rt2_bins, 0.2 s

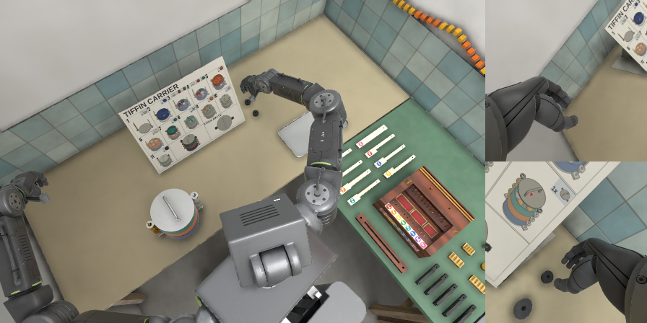R 587 -495 870, 0 1 -100, 100 -7 0, 30, tips 12 18 105, 18 61 105, 3 60 105, -10 61 102, -23 63 92. L 654 272 1130, 0 0 -100, -91 43 0, 24, tips 13 -21 104, 17 -57 105, 4 -58 105, -10 -58 102, -23 -60 92. Base. Camera 58 63 2026, 26 -26 -93, -71 -71 0

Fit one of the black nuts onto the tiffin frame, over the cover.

0 128 128 120 128 128 128 160 128 128 128 128 128 128 128 128 128 128 128 128 128 128 128 128 128 128 128 128 128 178 128 128 128 128 128 128 128 128 128 128 128 128 128 128 128 128 128 128
